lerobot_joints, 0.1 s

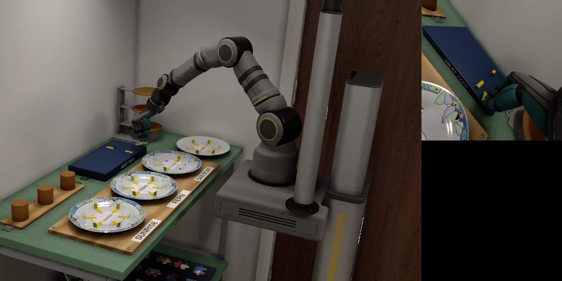R joints 24 40 2 88 26 29 -50, 564 -147 66, -13 -2 -99, 98 13 -14, 0, tips 13 33 105, 14 43 105, 5 37 59. Torso joints 540. Base. Camera -234 1490 731, 30 -89 -34, -94 -34 8
{"j1.pos": 23.5, "j2.pos": 39.5, "j3.pos": 2.4, "j4.pos": 88.0, "j5.pos": 26.2, "j6.pos": 29.1, "j7.pos": -49.9, "grip.pos": 0, "thumb_x.pos": 12.6, "thumb_y.pos": 33.4, "thumb_z.pos": 104.5, "index_x.pos": 13.9, "index_y.pos": 43.1, "index_z.pos": 105.5, "middle_x.pos": 5.4, "middle_y.pos": 37.0, "middle_z.pos": 58.7, "t1.pos": 540.0, "forward.pos": 0.0, "left.pos": 0.0, "turn_left.pos": 0.0}

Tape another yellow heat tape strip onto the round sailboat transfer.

{"j1.pos": 36.9, "j2.pos": 27.5, "j3.pos": 11.7, "j4.pos": 109.4, "j5.pos": 33.4, "j6.pos": 25.2, "j7.pos": -70.3, "grip.pos": 0, "thumb_x.pos": 13.1, "thumb_y.pos": 36.1, "thumb_z.pos": 103.2, "index_x.pos": 14.8, "index_y.pos": 38.4, "index_z.pos": 104.2, "middle_x.pos": 5.4, "middle_y.pos": 37.0, "middle_z.pos": 58.6, "t1.pos": 540.3, "forward.pos": 0.0, "left.pos": -0.1, "turn_left.pos": 0.0}
